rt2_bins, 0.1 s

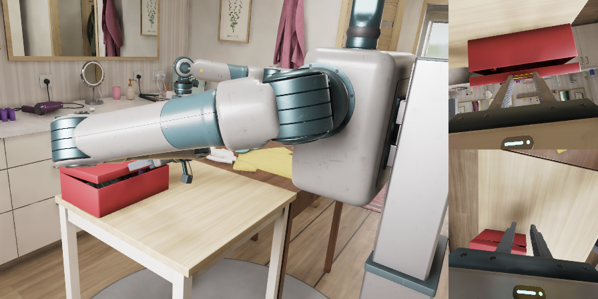R 706 -184 176, 0 0 -100, -100 -3 1, 36. L 660 63 138, 89 2 -45, -2 100 0, 50. Base. Camera -161 769 534, 55 -78 -30, -80 -59 7

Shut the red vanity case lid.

0 128 128 128 128 128 128 183 128 128 127 127 127 128 168 128 128 128
